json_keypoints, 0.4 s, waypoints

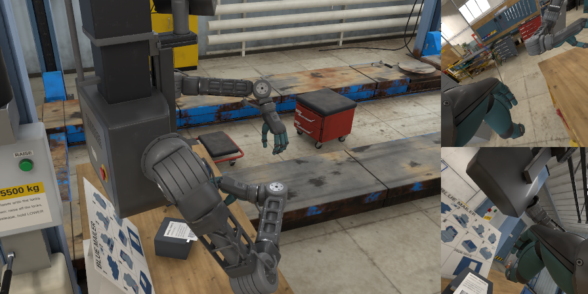R 241 25 1018, -61 50 -62, -48 39 79, 32, tips 15 23 124, 21 71 125, 4 71 126, -12 72 122. L 576 164 1050, -9 -1 -100, -12 99 0, 43, tips 15 -18 124, 21 -76 126, 4 -76 126, -13 -77 122. Base. Camera -259 -983 1879, 41 76 -51, 88 -47 1
{"right": {"points": [313.7, -35.2, 1091.9, 253.3, 14.5, 997.2, 228.3, 35.1, 1038.5], "thumb": [14.9, 23.2, 124.2], "index": [21.0, 70.7, 125.2], "middle": [4.0, 70.5, 125.5], "ring": [-12.5, 71.5, 121.8]}, "left": {"points": [586.7, 164.9, 1169.4, 572.3, 195.1, 1050.0, 580.0, 132.6, 1049.8], "thumb": [15.1, -18.0, 124.2], "index": [20.6, -75.9, 125.9], "middle": [4.0, -76.0, 125.7], "ring": [-12.6, -76.5, 121.8]}, "base": [0.0, 0.0, 0.000]}

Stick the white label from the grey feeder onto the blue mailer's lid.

{"right": {"points": [313.2, -34.5, 1091.7, 252.6, 15.3, 997.2, 227.8, 35.7, 1038.2], "thumb": [15.2, 23.4, 124.3], "index": [21.0, 70.6, 124.5]}, "left": {"points": [586.4, 165.5, 1169.2, 571.8, 195.8, 1049.8, 579.5, 133.3, 1049.6], "thumb": [15.1, -18.0, 124.8], "index": [20.6, -76.1, 125.9], "middle": [4.1, -76.0, 125.8], "ring": [-12.6, -75.9, 121.8]}, "base": [-1.4, -8.8, 0.004]}
